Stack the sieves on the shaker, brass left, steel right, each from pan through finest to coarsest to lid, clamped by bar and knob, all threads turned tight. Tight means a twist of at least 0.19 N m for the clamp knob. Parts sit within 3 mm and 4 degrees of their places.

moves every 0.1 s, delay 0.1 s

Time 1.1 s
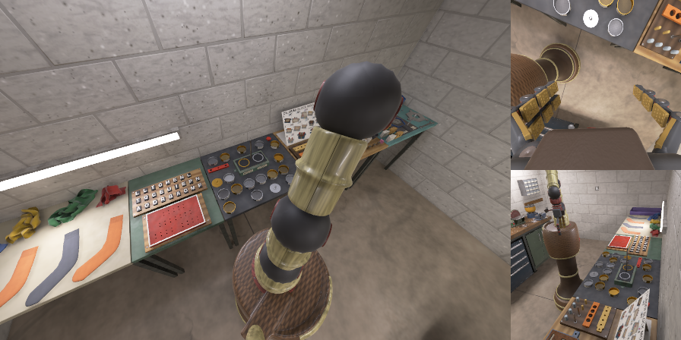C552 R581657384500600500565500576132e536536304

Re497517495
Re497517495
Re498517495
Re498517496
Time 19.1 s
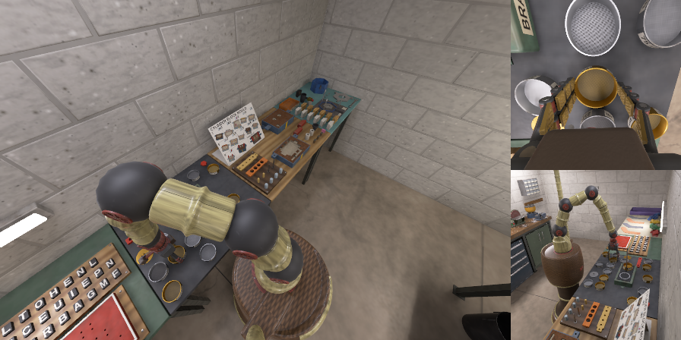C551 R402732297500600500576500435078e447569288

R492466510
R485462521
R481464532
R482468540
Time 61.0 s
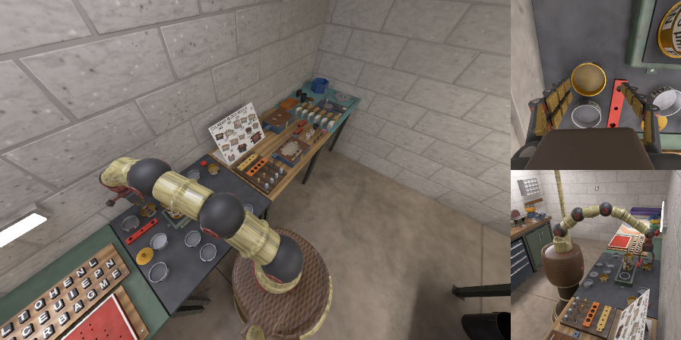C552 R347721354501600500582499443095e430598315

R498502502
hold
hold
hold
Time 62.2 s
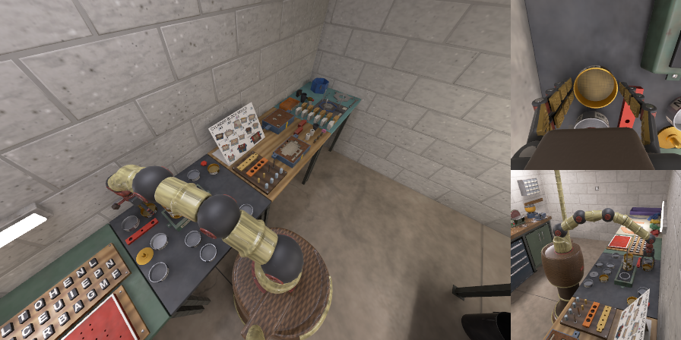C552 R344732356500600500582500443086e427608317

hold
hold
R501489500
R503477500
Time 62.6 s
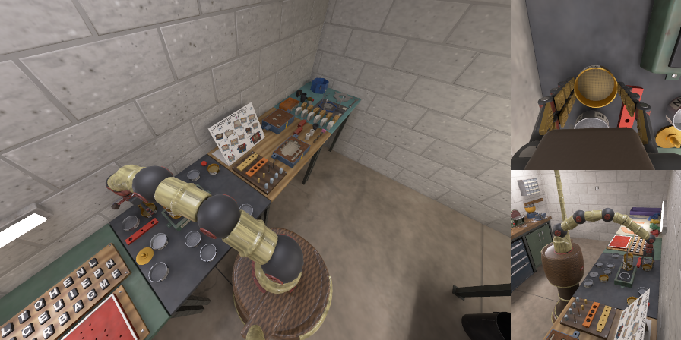C551 R344732356500600500582500443079e427608317

R507460500
R514451499
R519445498499501500500
R522446497499502499500
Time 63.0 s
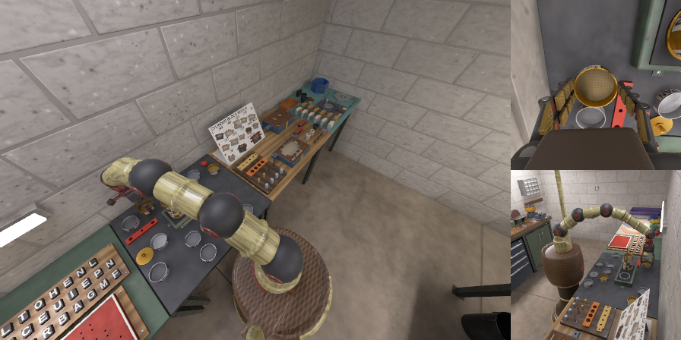C552 R347718356499600501582501443079e431596316

R524447498499503499500
R525449498500503499500
R528450497500502499500
R531452496500502499500
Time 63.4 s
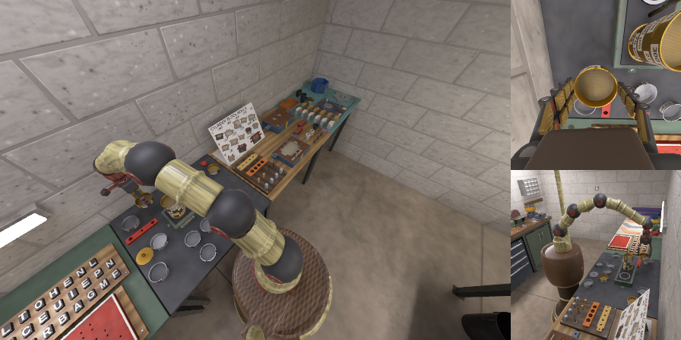C552 R356696355499600500580501439079e441578313

R538460496499502499500
R544471496499502499500
R547486495499502499500
R546497495500502499500
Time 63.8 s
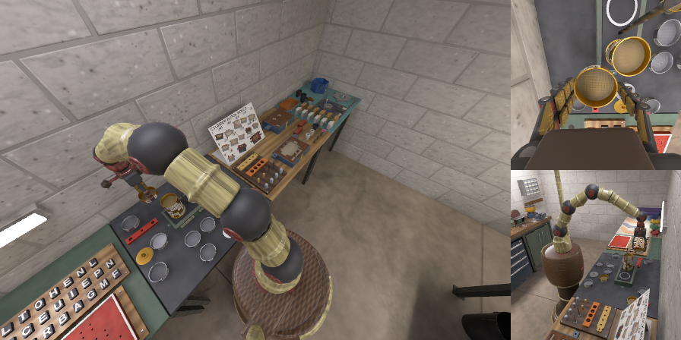C551 R371680353499600500578501437079e455562309

R540503495
R531503496
R522503498
R515501499
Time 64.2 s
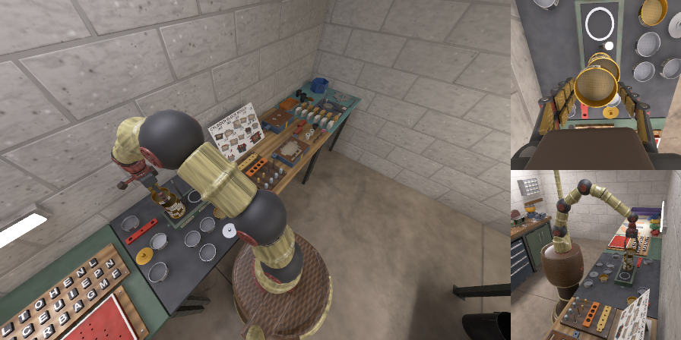C551 R387681351499600500577501436079e464555306

hold
hold
R502498500
hold
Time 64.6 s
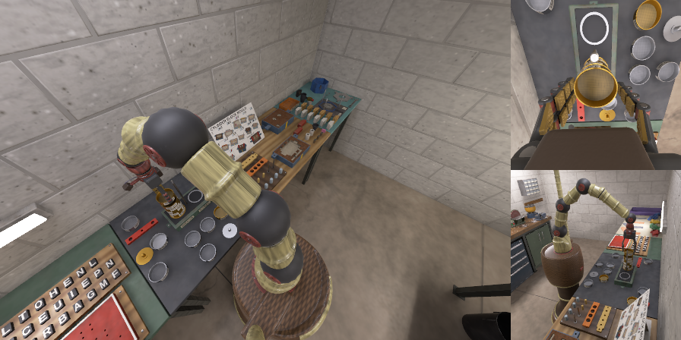C551 R391682351500600500577500436079e466554306

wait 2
R501503500
R501509500
R502510500
R502507500
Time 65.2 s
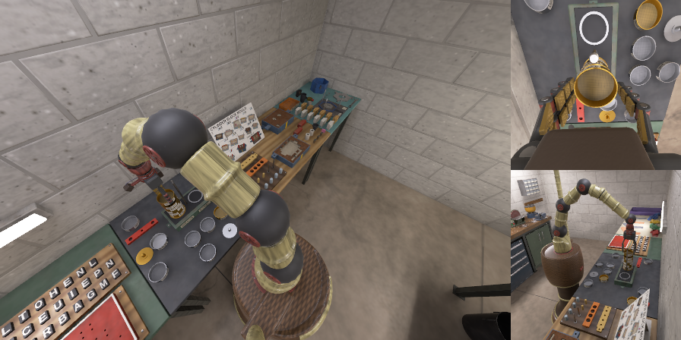C551 R391684351500600500577500436079e465555306

R502504500
R502503500500500501517
hold
R501499500
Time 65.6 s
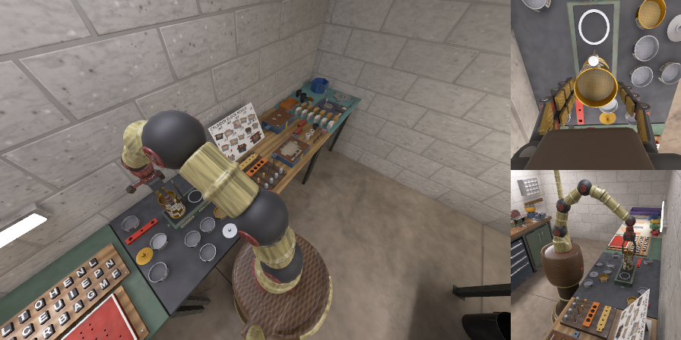C551 R391687351500600500577500436079e465556307

hold
hold
hold
hold
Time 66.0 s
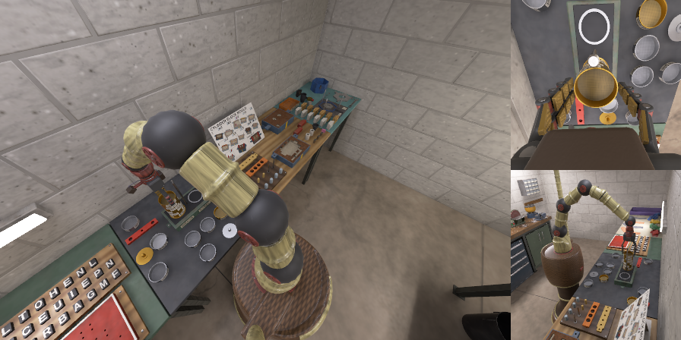C551 R391687351500600500577500436088e464556307

hold
hold
hold
R502490500
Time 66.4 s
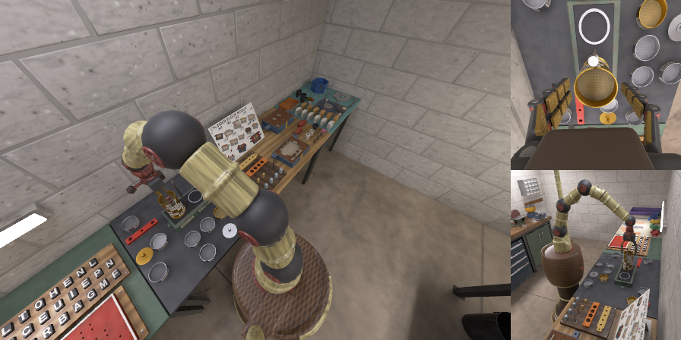C551 R391687351499600500577500436096e464556307

R503480499
R510474494
R521475487
R532480480
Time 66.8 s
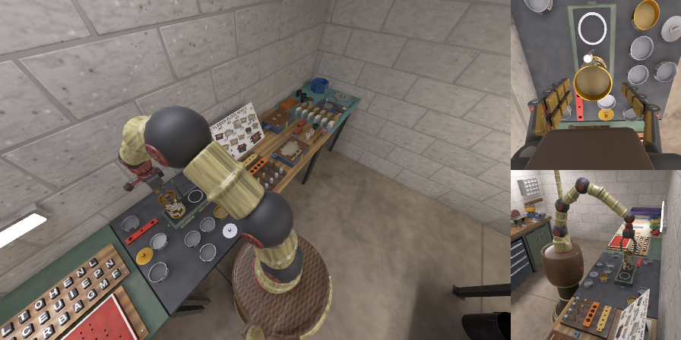C552 R394680349499600500577501436096e468552305

R541488477
R546498481
R548507488
R546517497
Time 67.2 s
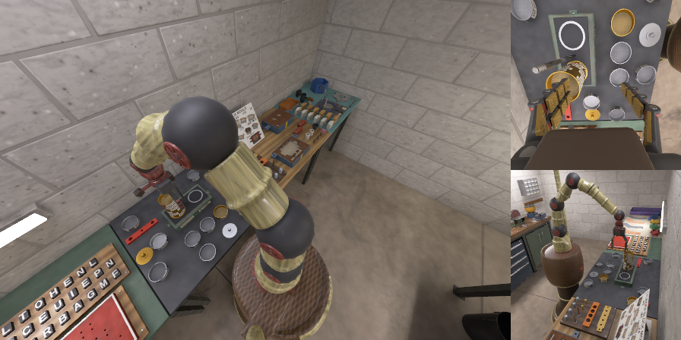C551 R410676341499600501577501436096e481544298

R543525505
R538532509
R534536511
R531538512
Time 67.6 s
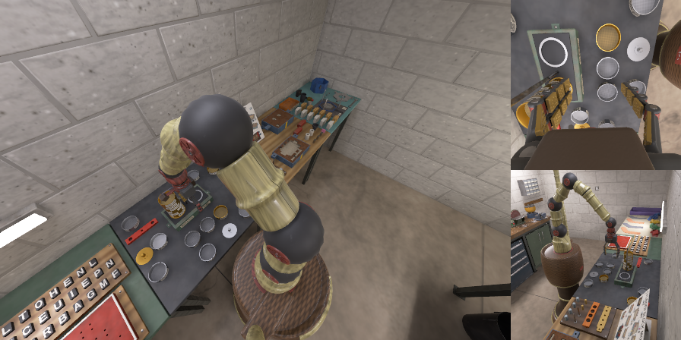C551 R427689343499600500577501436096e486544298

R529539512
R527540512
R527540512
R525536512
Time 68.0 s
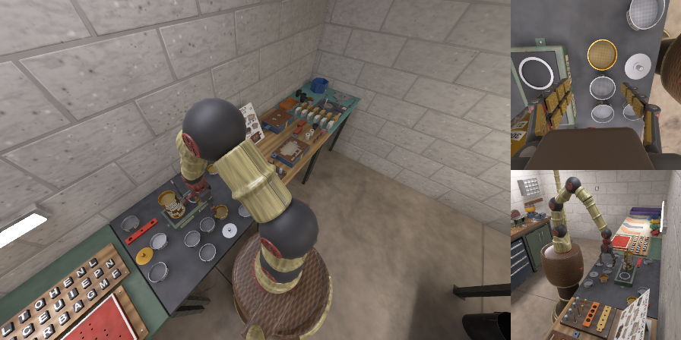C551 R439707348499600499577500436096e483550307

R522532511
R518526509
R514520507
R510514504
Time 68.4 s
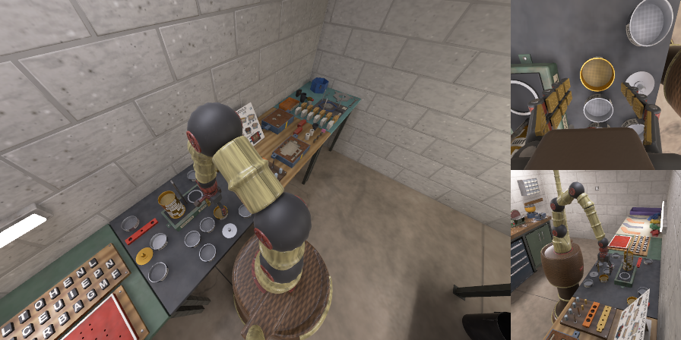C552 R448720352499600499577500436096e481557316

R506508502
R503503501
R502500500
hold
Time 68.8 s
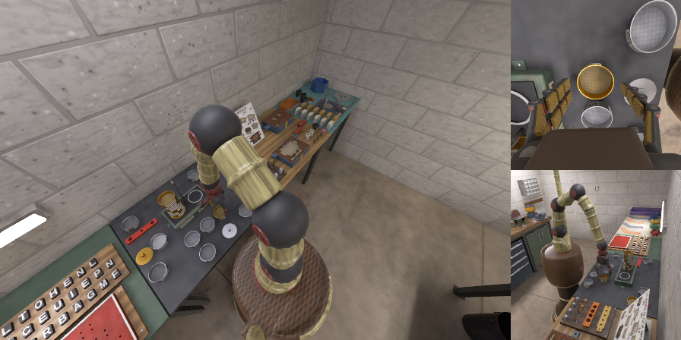C552 R450724353499600500577500436096e480560319

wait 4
R500498499
hold
hold
R501499500
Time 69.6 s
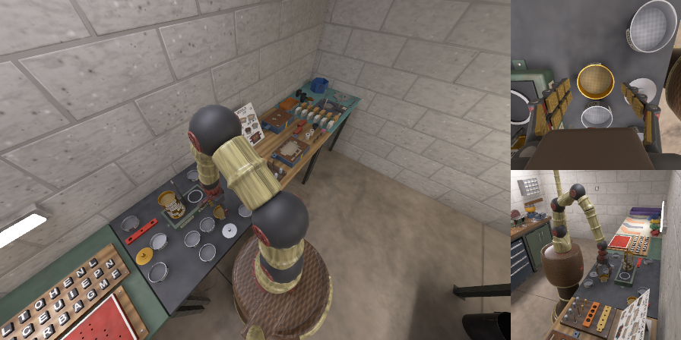C551 R450724353499600500577500436096e480560319

hold
R501504500
R501513500
R500518499500501500473
R500518499
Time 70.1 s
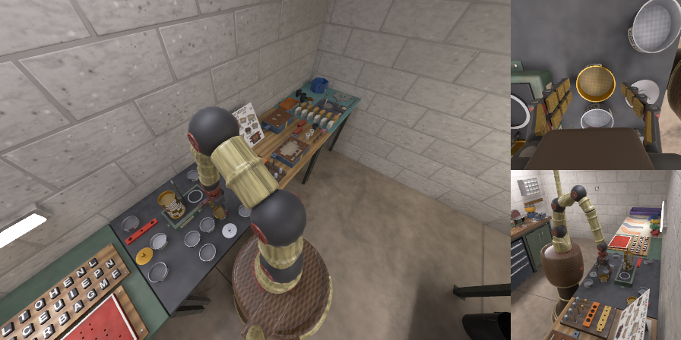C551 R450728353500600500577500436096e478562321

R501512500500500500500
hold
hold
hold
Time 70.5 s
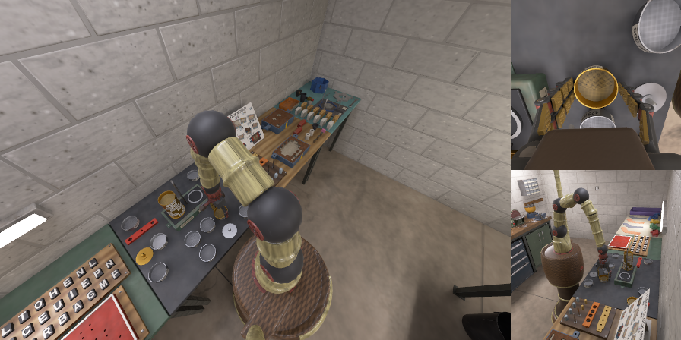C552 R450733353500600500576500435081e476567324

hold
hold
hold
R500489500
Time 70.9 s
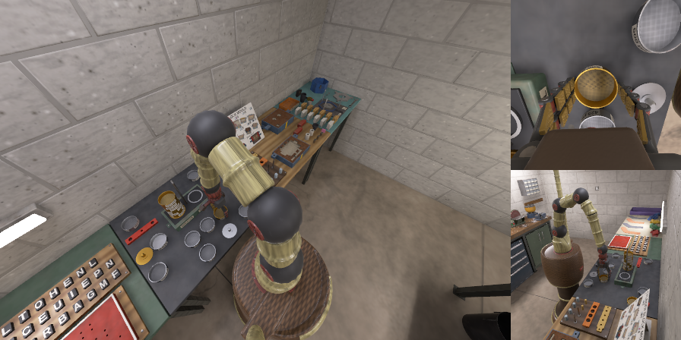C552 R450733353500600500576500435079e476566324

R500479500
R497466500
R492457500
R484453497
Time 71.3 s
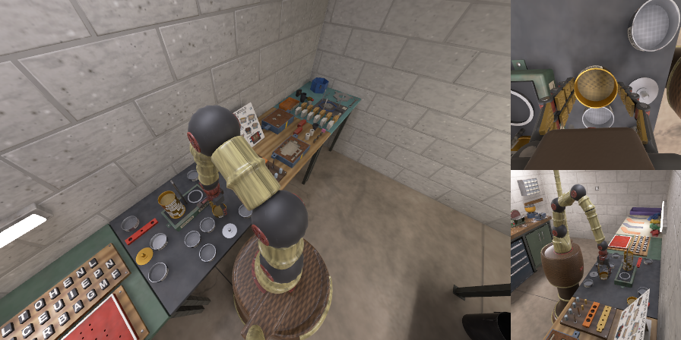C552 R449722353499600500576500435079e479561319

R477455493
R473457490
R471458488
R470458487
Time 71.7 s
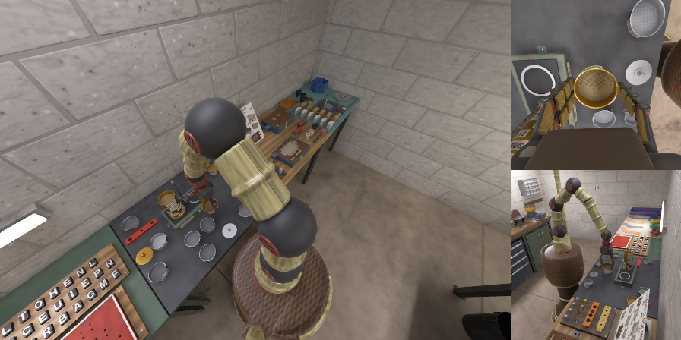C551 R439704350500600500576500435079e483551309

R470459487
R470460488
R469460488
R466462489
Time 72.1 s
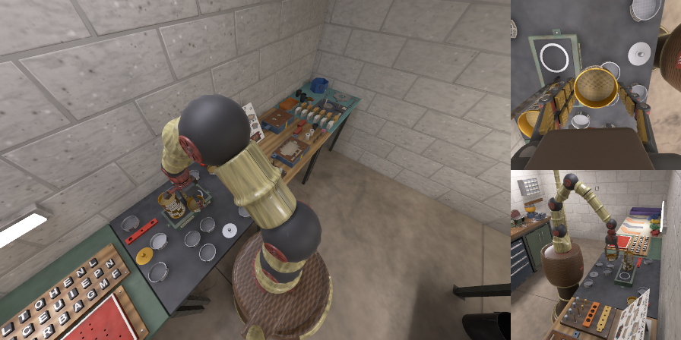C551 R425686345500600500576500435079e485545300

R464466491
R460475497
R457484504
R459494511
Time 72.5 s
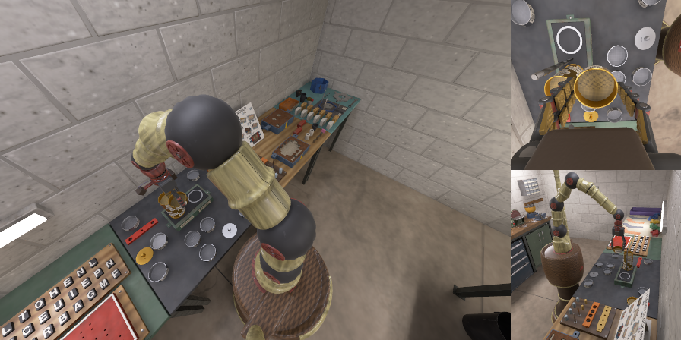C551 R408674343500600500576500435079e482543297

R465500516
R473503517
R481503514
R488501510
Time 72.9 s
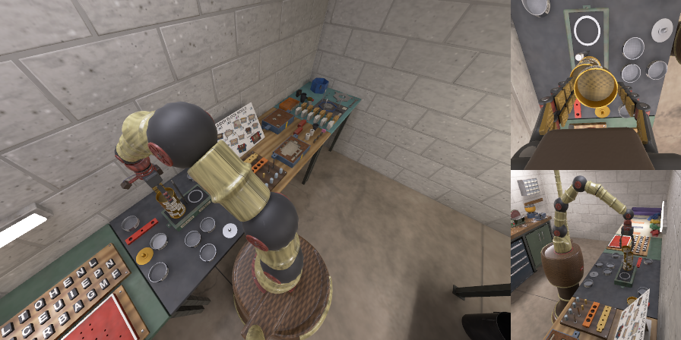C551 R395674348501600499576499435079e472549302

R493500507
R498499504
hold
hold
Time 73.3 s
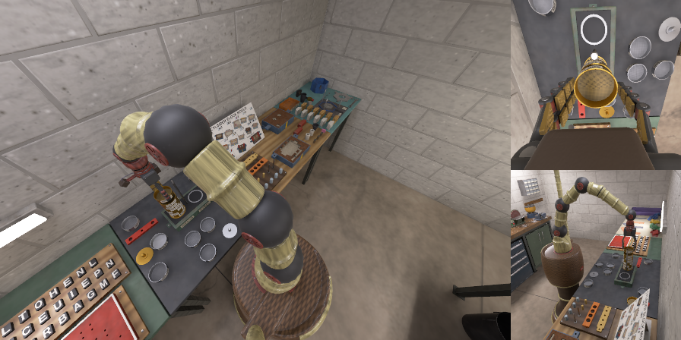C551 R391676351500600500576500435079e468551305

hold
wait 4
R502503500
R502509500
R502510501
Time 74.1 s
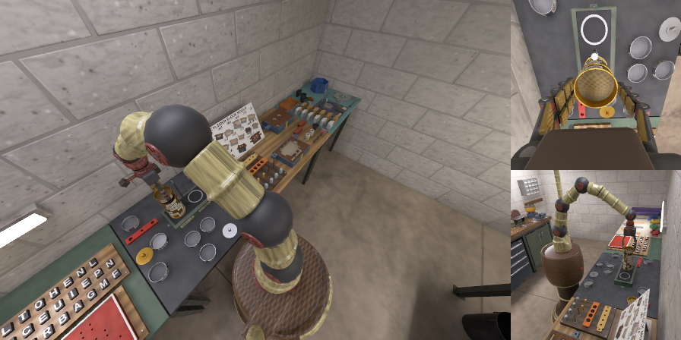C551 R391676351500600500576500435079e468552305

R502507501
R502504500
R502503499501500500517
hold
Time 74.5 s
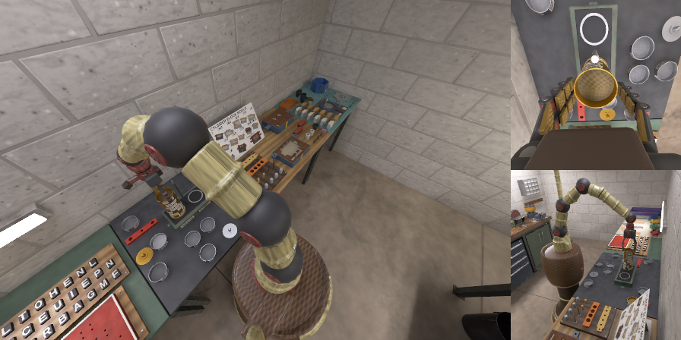C552 R391681351500600500576500435079e467553306

R501499500
hold
hold
hold
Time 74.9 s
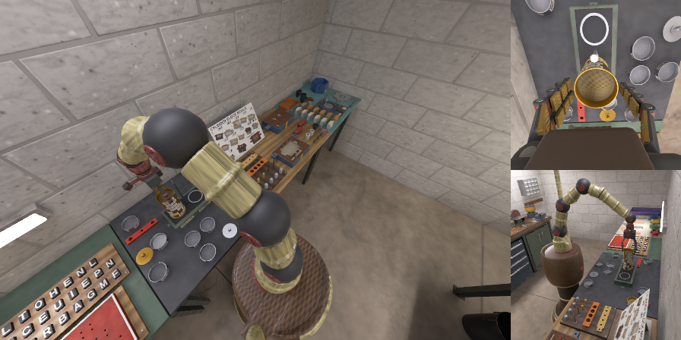C551 R391681351500600500576500435092e466554306

hold
hold
R502489500
R502478501
R505467508
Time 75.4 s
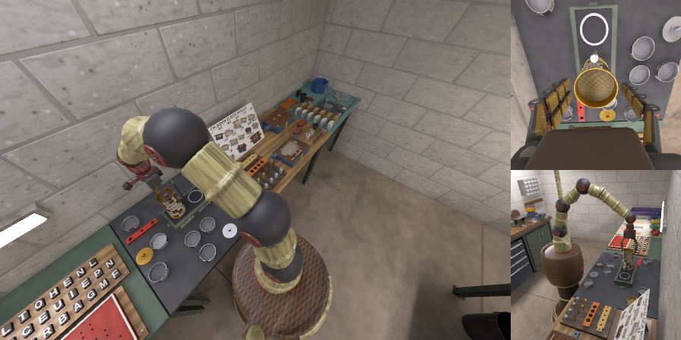C551 R391681351500600500576500435096e467553305

R509463516
R514467529
R519479539
R522495545
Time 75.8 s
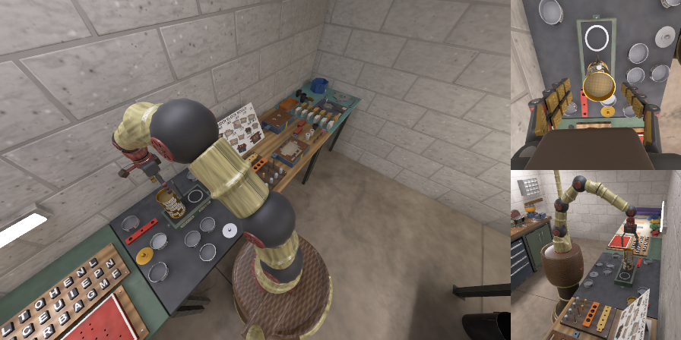C551 R394666358500600501576501435096e472549306

R523507546
R522518543500500500500
R520525541
R519530538
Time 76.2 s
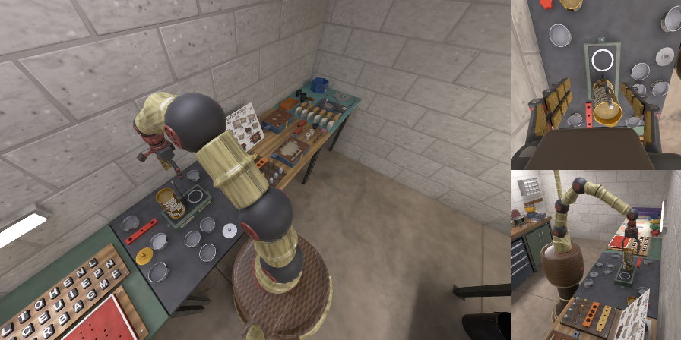C552 R403668377500600500576500435096e474552315

R518533536
R517535535
R516535535
R516535535
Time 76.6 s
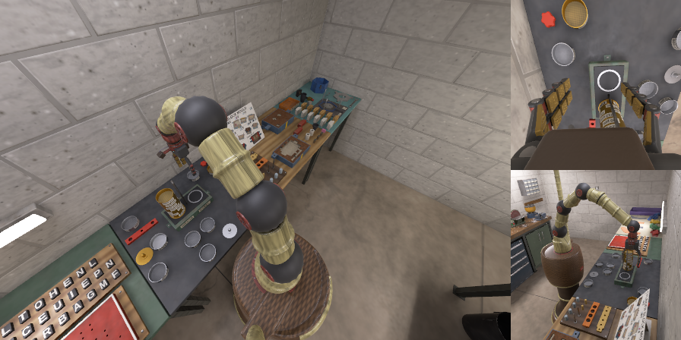C552 R410683393500600499576500435096e472560326

R516535534
R516536534
R516536534
R516535534
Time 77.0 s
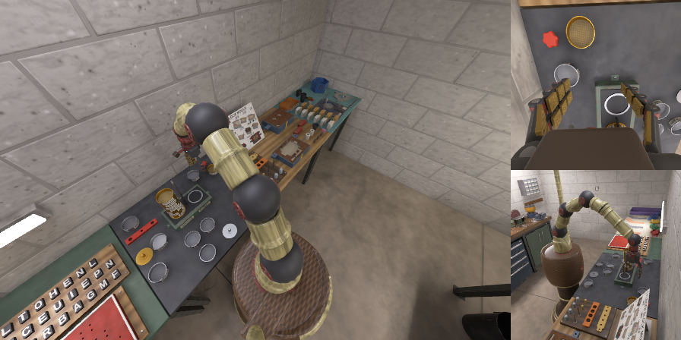C552 R417699409500600499576499435096e470571339

R515534534
R514532531
R512529528
R510523523
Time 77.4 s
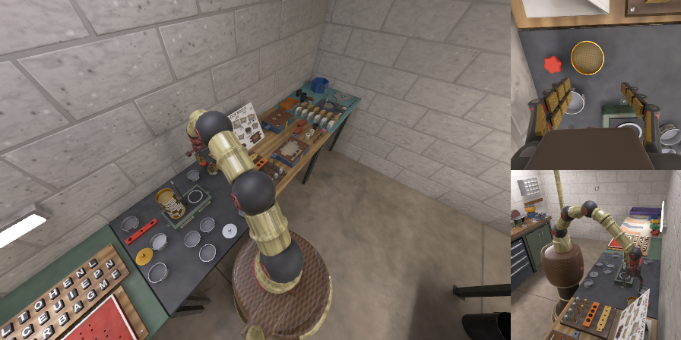C552 R423714423500600499576499435096e470585350

R508518517
R505512511
R503507507
hold
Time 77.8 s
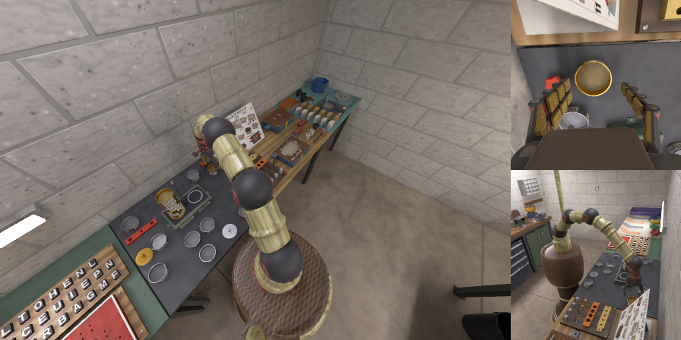C552 R427723432500600499576500435096e471594356

R501499499
hold
hold
hold
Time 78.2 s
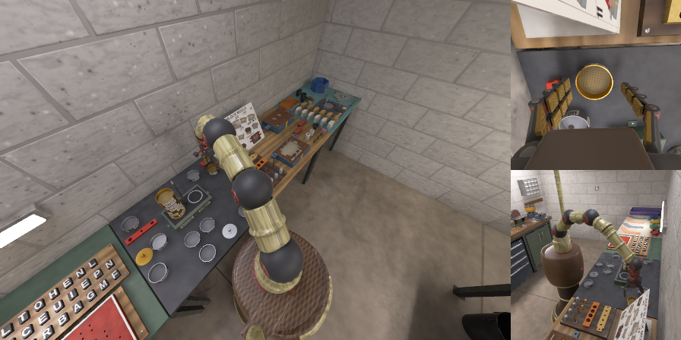C552 R427724433500600500576500435096e471595357

hold
R499498498
R498498498
hold
R500498498
hold
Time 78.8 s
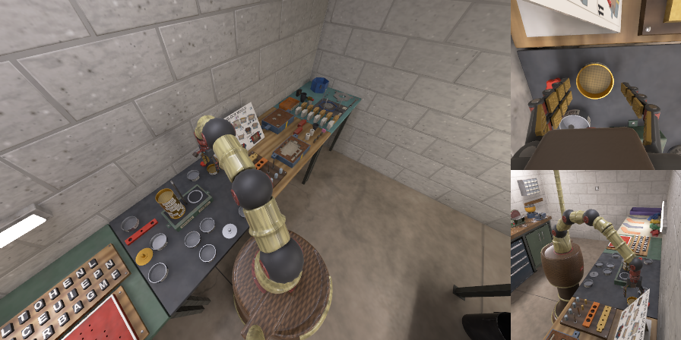C552 R427724433500600500576500435096e471595357

hold
R500507500
R500516501500500500473
R500519500
R500514500
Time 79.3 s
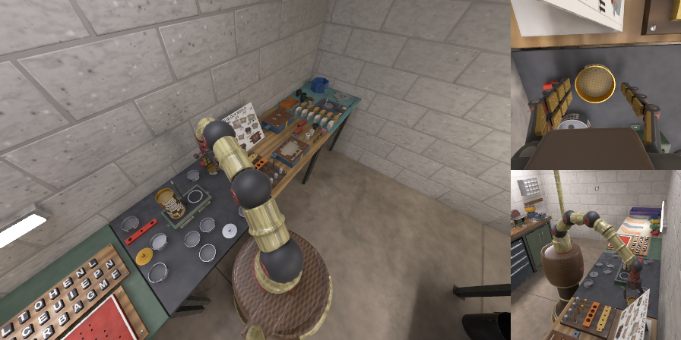C552 R427729433500600500576500435096e470598358

R501507498
hold
hold
hold
